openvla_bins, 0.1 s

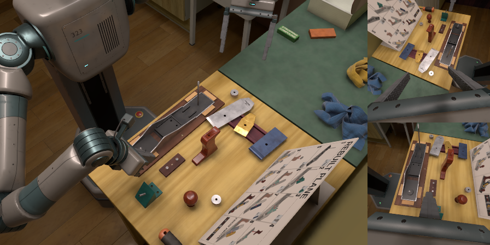R -100 103 953, 38 18 91, 69 59 -41, 0. L 194 -230 1064, -11 88 45, -96 -21 18, 128. Base. Camera 959, -3 -55 -83

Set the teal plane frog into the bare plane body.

122 143 120 128 127 127 80 128 128 128 128 128 128 255 128 128 128
